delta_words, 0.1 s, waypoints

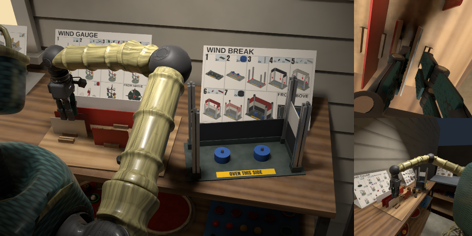R -430 922 1258, 0 100 0, -19 0 -98, 21. Base. Camera 1040, -2 61 80, 100 3 0

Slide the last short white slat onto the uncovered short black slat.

R down 12 tipaway 0 open 1 B501500499
